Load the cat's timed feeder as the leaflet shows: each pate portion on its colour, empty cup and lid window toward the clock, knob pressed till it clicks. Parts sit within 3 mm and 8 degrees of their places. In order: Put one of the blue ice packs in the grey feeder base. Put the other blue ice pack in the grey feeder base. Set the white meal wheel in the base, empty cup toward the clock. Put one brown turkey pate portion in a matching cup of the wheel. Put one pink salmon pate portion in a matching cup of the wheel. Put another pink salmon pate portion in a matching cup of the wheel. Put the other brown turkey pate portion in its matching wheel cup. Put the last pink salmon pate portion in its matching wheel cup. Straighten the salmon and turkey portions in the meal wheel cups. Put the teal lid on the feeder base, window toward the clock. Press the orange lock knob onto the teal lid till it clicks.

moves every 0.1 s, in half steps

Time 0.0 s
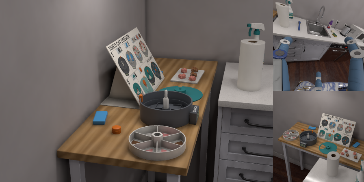C521 R644585508556532576577514438142t500418647i571541647m429541647e686542452

hold
B502499499
B506496497
B512492494
B518487491
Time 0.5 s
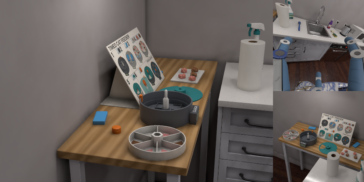C521 R643585511557532576576514437142t500418647i571541647m429541647e684542455

B524483487
B530479484
B535476482
B539472480
B543469478
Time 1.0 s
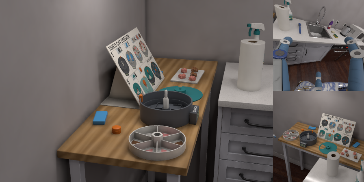C521 R635585531562532572572514432142t500418647i571541647m429541647e674542470

B546467476
B549465474
B551463473
B553462472
B554462472
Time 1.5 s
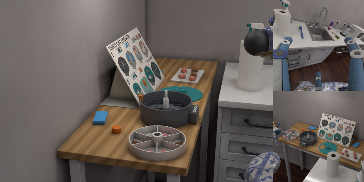C521 R626585561568532566565514425142t500418647i571541647m429541647e659542497

B553462472
B552462472
B551463473
B549465475
B546467476
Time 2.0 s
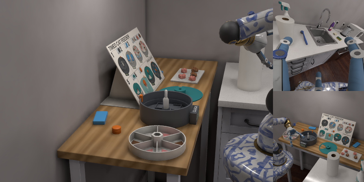C521 R620585593574532559558513419142t500418647i571541647m429541647e646542526

B543470477
B538473480
B533476483
B528480485
B523484488
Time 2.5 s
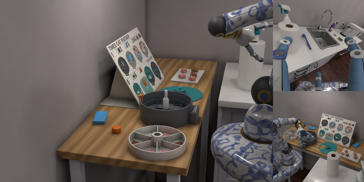C521 R618586614578532554552513416142t500418647i571541647m429541647e639542547

B518488491
B512492494
hold
hold
hold
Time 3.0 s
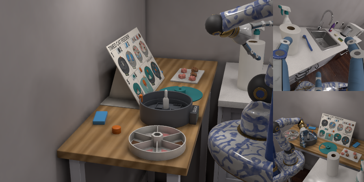C521 R617585619579532553551514415142t500418647i571541647m429541647e637542553

hold
hold
hold
R493500498500500507500t500502500i498499500m502499500
R483498498501502514500t500505500i496498500m504498500e494500489
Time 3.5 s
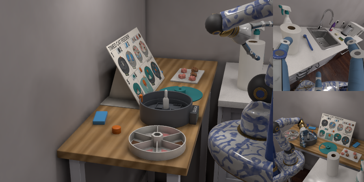C521 R616586619578534553551515415142t500420647i569540647m431540647e638542553

R471496495500502523500i496498500m504498500e488500484
R461496492500504530500t500504500i496498500m504498500e489498488
R456498491499504536500t500503500i497498500m503498500e493498498
R454498492499506538500t500503500i497498500m503498500e496498501
R453498491499508538500t500503500
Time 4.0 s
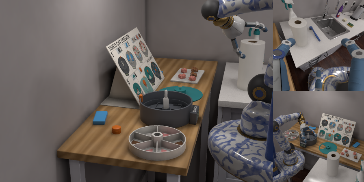C521 R605585617567555549540529413131t500426647i563537647m437537647e635542551

R453498491499508538500t500503501i495497501m505497501
R452498489499510538500t500519502i474485502m526485502
R450498490499512538500t500501500i497498500m503498500
R450500490498512537500t500495498i507504498m493504498
R449500489499514536500
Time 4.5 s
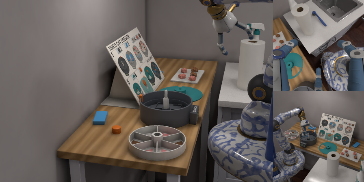C521 R591586614550575543519539410120t500430647i558533648m442533648e633541552

R447502487499516536500
R446502486499518536500t500499500
R446504486498520534500
R445504487497522532500
R443506485499524531500
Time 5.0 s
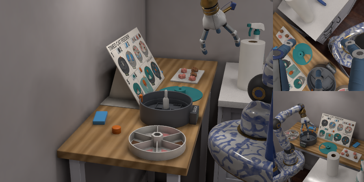C521 R576587610533588536490541409128t500428647i562536647m438536647e629540553

R442508484499524531500
R441508482497526530500
R441508482499528528500
R439508483498528527500
R440510480496528528500
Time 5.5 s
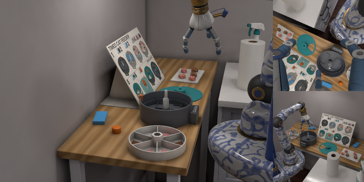C521 R560589606518594529459534415128t500428647i562536647m438536647e624538556

R441510482493528528500
R443508481495528526500
R441508482494528525500
R441508482492530526500
R441510482489530526500
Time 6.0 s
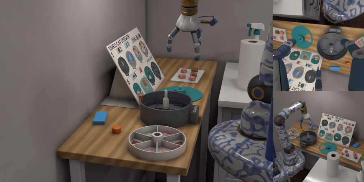C521 R545592601503598521432517429128t500428647i562536647m438536647e619537559

R441510482491530524500
R438510482490528523500
R438512482487530523500
R434514483487530523500
R429520483487530520500
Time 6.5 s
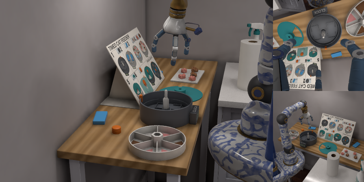C521 R528595596488598514414497450128t500428647i562536647m438536647e613536563

R419532483487532515500
R409542484485532514500
R406554489488530507500
R406562492488526501500
R407568493489522496500
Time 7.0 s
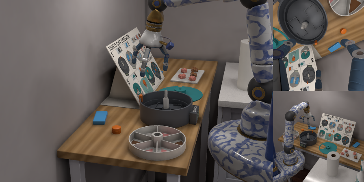C521 R504608593486599506404488476128t500428647i562536647m438536647e595538575

R408570495492520493500
R409572496494518492500
R409574496494518492500
R409574496496520491500
R411572495496520491500
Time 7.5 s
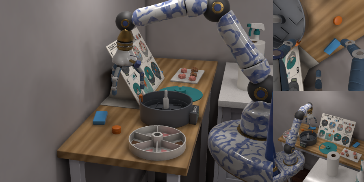C521 R481626592496600502400496494128t500428647i562536647m438536647e567550587

R416570496497518492500
R428566497498516494500
R453554498498510497500
R477542500
R494522502
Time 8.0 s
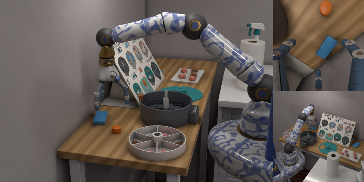C521 R468640592500600500400500504128t500428647i562536647m438536647e548567588

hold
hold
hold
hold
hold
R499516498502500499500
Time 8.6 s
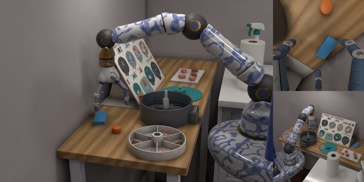C521 R468641592500600500400500504128t500428647i562536647m438536647e548567589

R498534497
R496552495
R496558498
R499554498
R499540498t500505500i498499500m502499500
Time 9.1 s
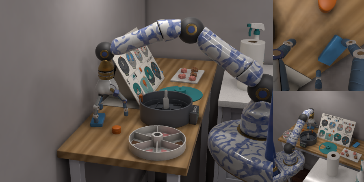C521 R467653591499600500400499504130t500428647i564538645m438536647e545570589

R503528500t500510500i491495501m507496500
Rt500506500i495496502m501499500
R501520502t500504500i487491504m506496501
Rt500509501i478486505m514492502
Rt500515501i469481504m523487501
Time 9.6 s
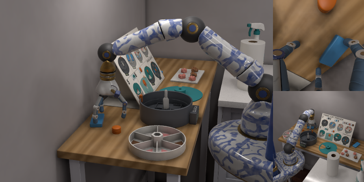C521 R467654590497600497400497504112t500441647i565538644m450528648e546570590

Rt500514501i468481504m520489500
Rt500511499i468480502m514492498
R505516506t500508499i468480501m509495498
R501508504506500495500t500499500i476486503m499501500
R498498501502500499500t500483501i493496503m484510501
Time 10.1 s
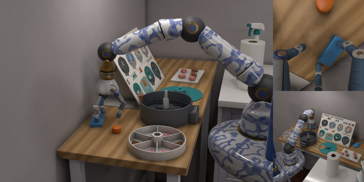C521 R466653590496600495400496504083t500453647i552529646m464520648e547570591

R500486503502500499500t500474500i507505501m474516500
R501474502t500479499i512508500m477513499
R500466497i510506499
R500470497
R500482500m498501499
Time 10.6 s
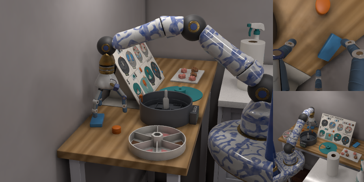C521 R466647590496600496400496504127t500428647i562536647m438535647e548568590

hold
R501498502
hold
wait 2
R496506488503498498500
R493514478505496496500
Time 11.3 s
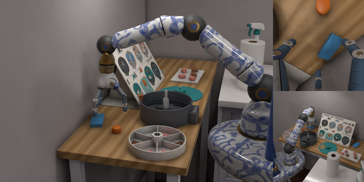C521 R466647590497600497400497504128t500428647i563536647m438536647e547568589

R491526474505496496500
R494536479505498496500
R497538487
R498532494t500504500i498499500m502499500
R500518500t500509500i493496500m507496500
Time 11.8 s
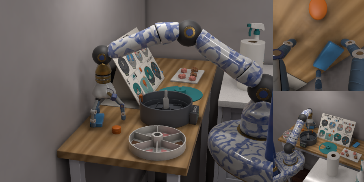C521 R464655585500600500400500502127t500429647i562536647m438535647e543572586

R501510502t500511500i490494500m510495500
Rt500502500i496497501m505497501
Rt500496500i499500500m501500500
Rt500498500
Rt500502500i501501500m499501500
Rt500505500
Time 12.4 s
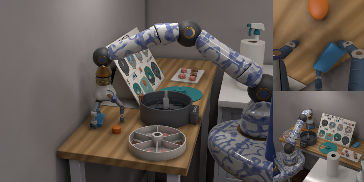C521 R465656585500600500400500502113t500435647i556532647m444532647e543573586

Ri496498500m504498500
Rt500509500i486492500m514492500
Rt500500499i499499500m501499500
Rt500500499i496499501m504498501
Rt500505500i487494500m514494500
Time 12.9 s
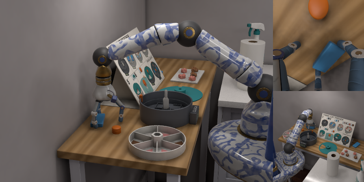C521 R465656585500600500400500502106t500440646i555530647m446529647e543573586

Rt500515500i477488499m523489499
R500492500t500514500i476488499m524489499
R500474500t500493500i498503500m501504500
R508456501501498502500t500487500i498507500m499505500
R525446503501494504500i498508499m500506499
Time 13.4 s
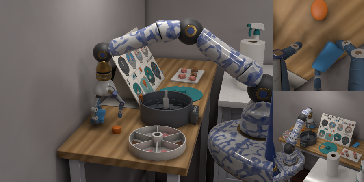C521 R465650585499600501400499501105t500442647i554529647m445528647e544571586

R541442504501492504500i497505499m503505499
R549444505502490506500
R548448504502490506500i496501500m505503500
R551448504502490506500i496499500m505501500
R550448507502490506500i495499501m505499501
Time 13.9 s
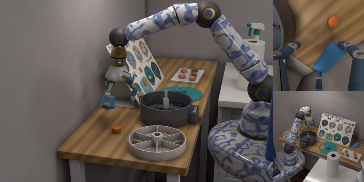C521 R478636587493600502401493492109t500440647i554533646m446533646e559556586

R552450506502488506500i495498501m506498501
R552450506502488506500i494498501
R550448507502490506500i494497501m506497501
R550448507502488506500i493497501m506497501
R554448509504486505500m507497501
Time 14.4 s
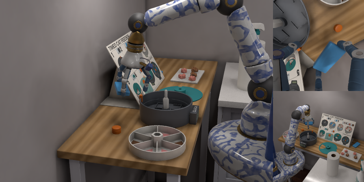C521 R491624588486599503403487481107t500440647i554531646m446531647e577544583

R557450515505480504500i492498500
R555454523507472502500m508498500
R553462530510466500500m508498500
R547472535510462497500i492498501
R541480534510462497500i491498501m509498500
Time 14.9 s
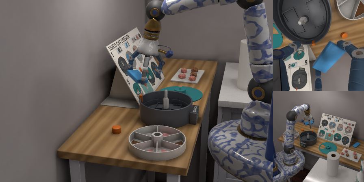C521 R505614595483598506412488454107t500440647i554530646m446530646e593538577

R535486536511462494500
R532488536511462494500i490498501
R531492537510462493500m509498501
R532496536508462491500i489498500
R532500536508462491500m510499500
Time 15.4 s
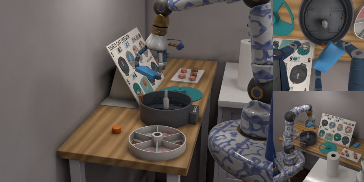C521 R513612604486599508433497426106t500440647i554530647m446530647e598537575

R534508535509462488500i489498500
R535516533507464487500i489498500m511499500
R540528532505466484500i488499500
R543544530504468479500m512499500
R545556526502470476500
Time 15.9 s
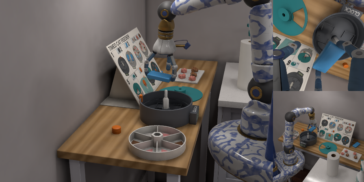C521 R524620612498599510460508409106t500440647i553530646m446530646e598537576

R544562524501472474500m513498501
R537558519500478480500
R524550512500486487500i487498501
R511534504m514498500
R503516500500498497500
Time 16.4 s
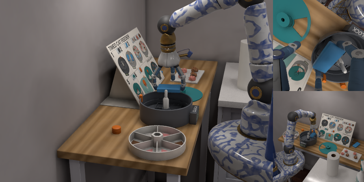C521 R531632615509599510474512404106t500440647i554530647m446530646e595538581

Ri486498500
Rm514498500
Ri485498500
R499506498500502500500m515498500
R498524494503502498500i485498500
R498542491505502496500
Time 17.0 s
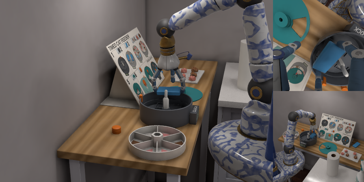C521 R531636615511599512474514404106t500440647i554530647m447530646e593539581

R497556492i484498500
R499558496503502500500m516498500
R499548498
R499530498i483498499
R494514502500498503500
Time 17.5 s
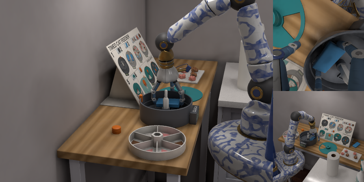C521 R530647614511598513473516405106t500440647i553530646m447530646e588541585

R496506501500498507500m517498500
R499504498502500509500
R500502497502500509500i482498500
R500502497498500507500i481497500
R500504497491500504500
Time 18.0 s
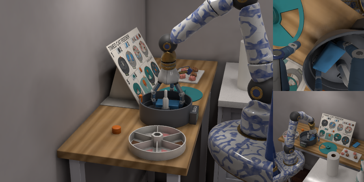C521 R530648614504599513473514405106t500440647i554530646m447530646e590540584

R504508502484500505500m517497500
R504510505481500505500t500494500i486501501m512501501
R502508503t500490500i491505502m507504502
R501502502t500491500i493505503m506505503
Ri494505502m505504502
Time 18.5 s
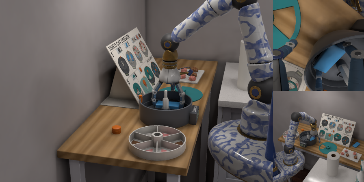C521 R530649614502600503473504404115t500430647i553533648m445534648e590540587

Ri496504502m504503502
R500502500500500500500i497504501m503503501
Ri499503500m502502500
Ri500502500m501501500
Ri501502499m500501499
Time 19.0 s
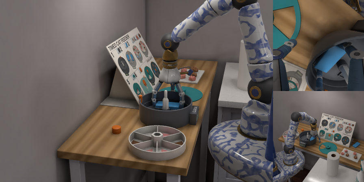C521 R530649614502600503473503404119t500430647i555536648m445536648e590540587

Ri502502499m499501499
Ri502502499m498500499
Ri503501499m497500499
Ri503500499m497499499
R500498500i503499499m497499499
R500492500i503498500m497499500
R502482499i502498500
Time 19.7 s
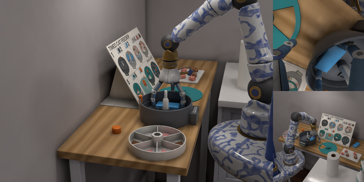C521 R530649614502600503473503404124t500430647i560537647m440536647e590540587

R502466499
R500446500t500506500i496497500m505497500
R500422500t500512500i491494500m510494500
R502410509500508503500t500511500i490494500m509494500
R504416522502524506500t500507500i490494500m510494500
